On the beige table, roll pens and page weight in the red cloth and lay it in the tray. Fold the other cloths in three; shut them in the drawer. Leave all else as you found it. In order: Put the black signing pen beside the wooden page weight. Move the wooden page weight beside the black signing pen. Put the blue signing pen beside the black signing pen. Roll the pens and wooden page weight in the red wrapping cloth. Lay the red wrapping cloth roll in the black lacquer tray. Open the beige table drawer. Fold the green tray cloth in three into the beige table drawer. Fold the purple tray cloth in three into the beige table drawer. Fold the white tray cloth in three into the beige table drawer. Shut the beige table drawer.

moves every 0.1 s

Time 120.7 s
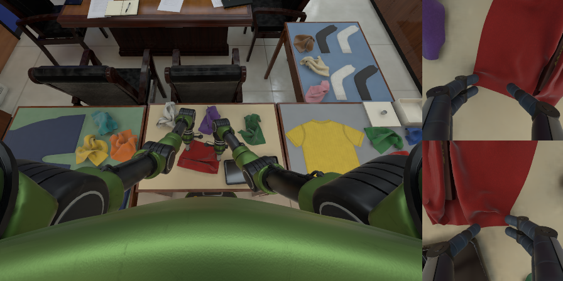C569 R511750325500600500503500600042t500470645i512529646m488529646e542649276 L468750341500600500489500401048t500533646i512468647m488468647e455644290 E500569

R497511498 L507511500
R499509499 L502509499
R500508499 L501507499
L500505498
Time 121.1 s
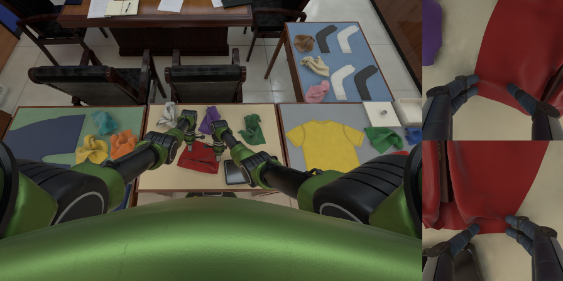C569 R510754325500600500500500600044t500469646i512530647m488529646e540648279 L470754341500600500491500400048t500533646i512468647m488468647e457639297 E500569

R500503499
Li500499500
Rt500501500 Lt500499500
Rt500506499i500496500m500497500 Lt500494499i500504500m500504500
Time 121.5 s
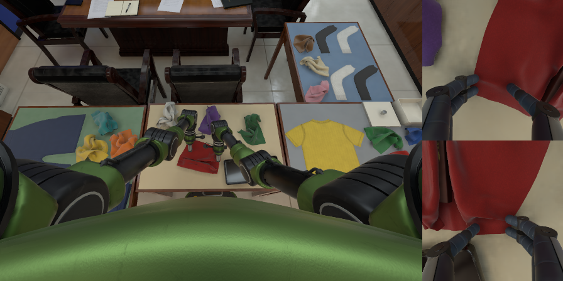C569 R510754326500600500500500600043t500469646i512530646m488529646e540647281 L470754342500600500491500400047t500533645i512468646m488468646e457638299 E500569

Rt500511498i500492499m500493499 Lt500489498i500508499m500508499
Rt500514496i500490498m500490498 Lt500486496i500510498m500511498
Rt500511497i500490498m500491498 Lt500489497i500510498m500510498
Rt500505499i500494500 Lt500494499m500507499
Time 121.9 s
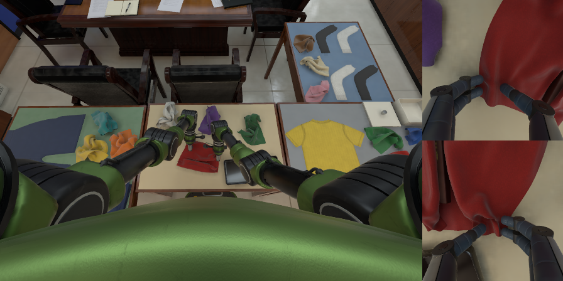C569 R510754326500600500500500600021t500482642i512521644m488520645e540647280 L470754342500600500491500400025t500519642i512478644m488478644e457638299 E500569

Rt500500501i500498501m500498501 Lt500499501i500503501m500502501
Rm500500501 Lt500502501i500500501
Rt500495502i500503502m500503502 Lt500505502i500497502m500497502
Rt500493502i500505502m500505501 Lt500508502i500495502m500495502
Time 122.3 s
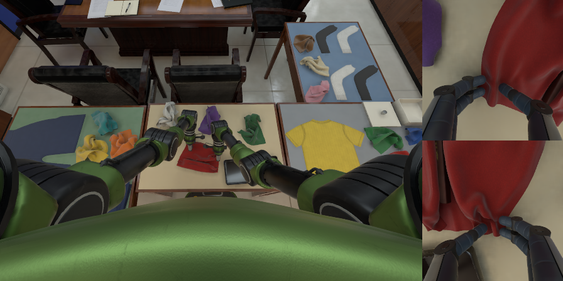C569 R510754326500600500500500600020t500482643i512519645m488519645e540647280 L470754342500600500491500400023t500520643i512480645m488480645e457638299 E500569

Rt500492502i500506502m500506501 Lt500507502i500494502m500494502
Rt500493502i500506502m500505501 Lt500507502i500494502m500493502
Rt500494502i500506502m500504501 Lt500506502i500493502m500493502
Rt500498501i500503501m500500501 Lt500502501i500497501m500497501
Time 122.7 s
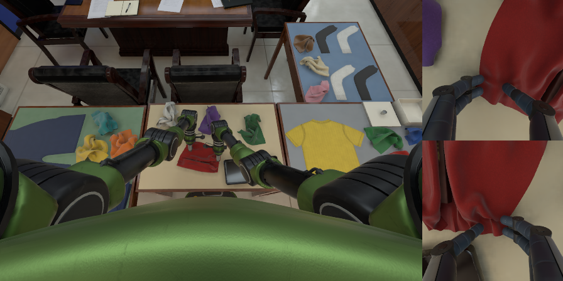C569 R510754326500600500500500600030t500476645i512522646m488524646e540647281 L470754342500600500491500400032t500526645i512476646m488476646e457638299 E500569

Rt500502500i500500501m500498500 Lt500498500i500501500m500501500
R501502498t500507498i500496499m500494498 Lt500493498i500506499m500506499
Rt500511497i500493499m500491498 Lt500488496i500509498m500509498
Rt500511496i500492498m500491497 Lt500489497i500509498m500509498
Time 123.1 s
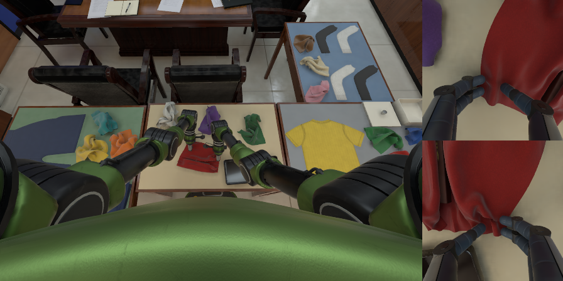C569 R510754326500600500500500600020t500482644i512519645m488519645e540647280 L470754342500600500491500400022t500520643i512481645m488481645e457638299 E500569

Rt500508498i500493499m500493499 Lt500492498i500507499m500507499
Rt500503500i500496500m500497500 Lt500497500i500503500m500503500
Lt500497500i500503500m500503500
Rt500499502i500500502m500500501 Lt500501501i500500501m500501501
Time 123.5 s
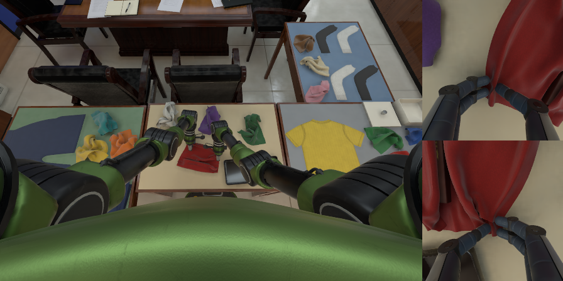C569 R510754325500600500500500600008t500488642i512512644m488513644e540647280 L470755341500600500491500400008t500512642i512487644m488487644e457638299 E500569

Lt500498500i500503500m500503500
Rt500498501i500501501m500501501 Lt500500501i500501501m500501501
Rt500498501i500501501 Lt500501501i500500501m500499501
Lt500502502
Rt500498501i500502502 Lt500502502i500498502
Rm500501501 Lt500503502m500498502
hold
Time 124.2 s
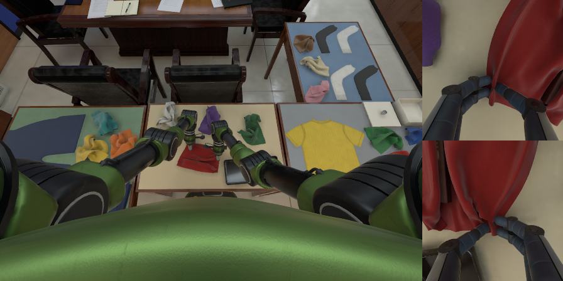C569 R510754326500600500500500600011t500485645i512512645m488514646e540647280 L470754341500600500491500400007t500513644i512489645m488488645e457638299 E500569

hold
Rt500501500i500501501 Lt500501501i500499501m500500501
Rt500504499i500498500m500497499 Lt500497499i500502500m500503500
Rt500509497i500495499m500493498 Lt500492497i500506498m500506498
Rt500510496i500493498m500492497 Lt500490496i500507497m500507497
Rt500508496i500494498m500493497 Li500506498m500506498
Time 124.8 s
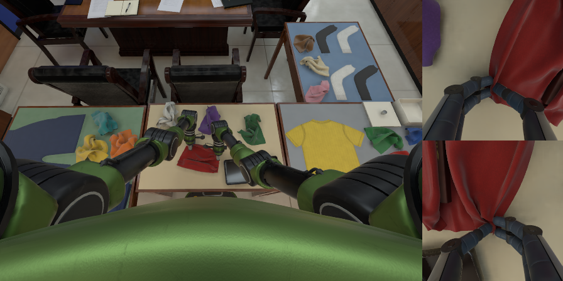C569 R510754326500600500500500600000t500492642i512508644m488509644e540647280 L470755341500600500491500400000t500507642i512493644m488493644e457638299 E500569

Rt500506498i500495499m500495499 Lt500495498
Rt500504499 Li500504499
Lm500504499
Rt500505499i500495499m500496499
Rt500505498m500495498 Lt500495498i500504499
hold
Rt500506497i500495498 Lm500504499
Lt500494498
R500499499 L500498498
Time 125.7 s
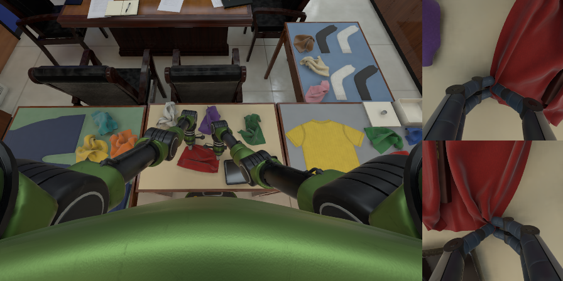C569 R510754326500600500500500600000t500494642i512506644m488507644e540647280 L470755341500600500491500400000t500507642i512494644m488494644e457638299 E500569

R500497499 L499496498i500505499m500505499
R500495499 L499494498i500505498m500505498
R500493499 L499492498t500493497m500506498
R500490499501501500500 L498489497501500500500i500506498
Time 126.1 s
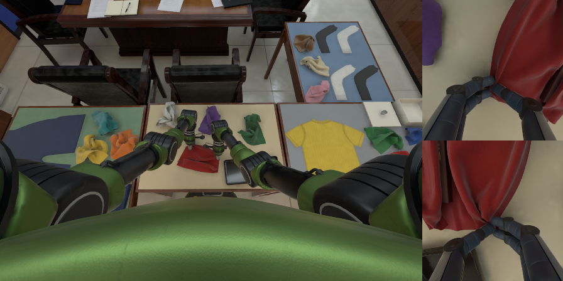C569 R510753325500600500500500600000t500495642i512506644m488507644e540648279 L470753341500600500491500400000t500507643i512494645m488494645e456641295 E500569

R501487498503503500500 L495486495503501500500
R501484498504504500500 L493483492504502500500
R501482498505505500500 L491482491504502500500
R501481499505506500500 L490481491505502500500
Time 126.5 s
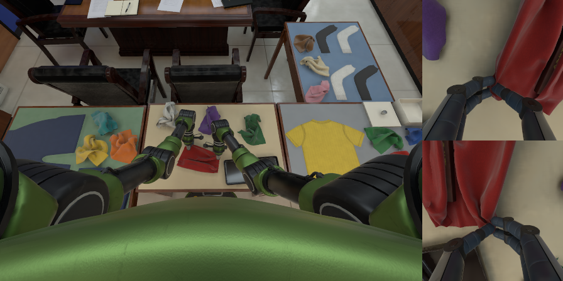C569 R510748325500600503504497600000t500495642i512506644m488507644e543650272 L468748339500600503490503401000t500507643i512495645m488494645e453647283 E500569

R501481499504506501500 L490481491505502500500
R501482499504506501500 L491481491505502500500
R501482499504506501500 L491481491504503500500
R501485498504505500500 L492485492504502501500
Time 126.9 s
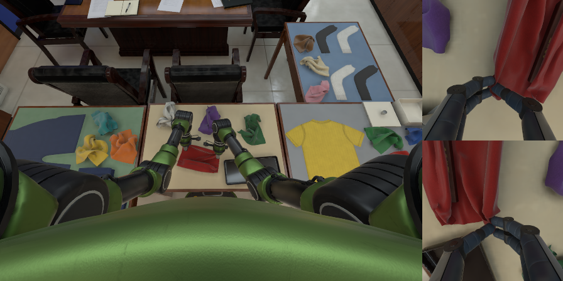C569 R511743326500600508511492599000t500495642i512506644m488507644e546652266 L465742337500600508487508401000t500507643i512495645m488494645e450651272 E500569

hold
R500495499 L498496497
L500498499500500500500
hold
